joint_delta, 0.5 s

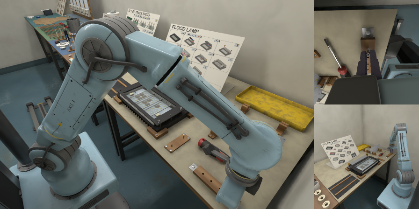R joints 46 32 -10 95 -10 62 3, 378 -422 36, 0 0 -100, -98 -20 0, 8. Torso joints 336. Base. Camera 99 -479 499, 48 63 -61, 78 -63 -3

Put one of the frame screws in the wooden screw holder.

R500504500505504489503492 B500500500
